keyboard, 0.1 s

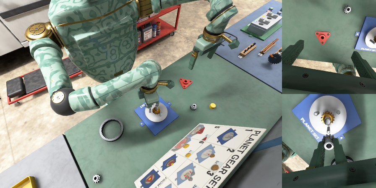R 11 554 312, 0 100 0, 29 0 -96, 20. L 254 450 466, 0 100 0, -84 0 -54, 110. Base. Camera 690, -4 84 55, 100 4 0

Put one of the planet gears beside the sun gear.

R> d1 x20
